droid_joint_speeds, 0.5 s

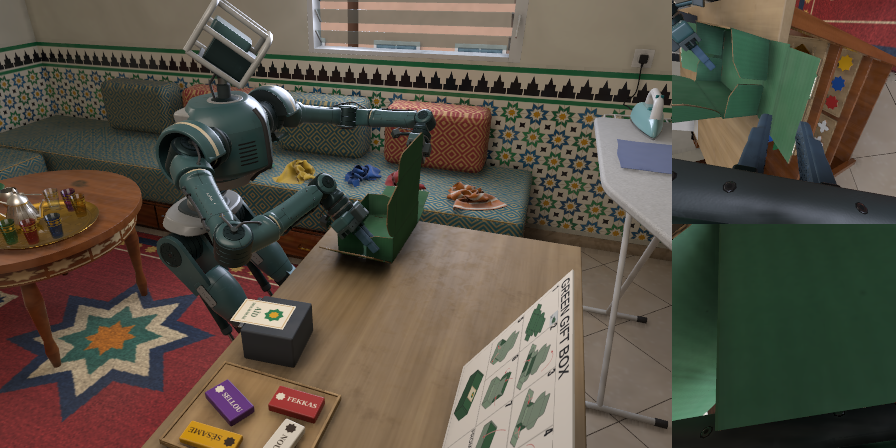R joints 63 36 -75 116 -154 87 -105, 525 -117 39, 71 -2 -70, 3 100 0, 2. L joints 62 59 -56 73 124 -87 10, 504 291 85, -2 -78 -62, 1 62 -78, 26. Torso joints 289. Base. Camera 892 -1221 725, -35 81 -47, 92 39 -2

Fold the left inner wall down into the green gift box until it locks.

[0.00, 0.00, 0.00, 0.00, 0.00, 0.00, 0.00, 1.00, -0.14, -0.02, 0.02, -0.07, 0.05, 0.06, -0.13, 0.66, 0.000, 0.000, 0.000, 0.000]
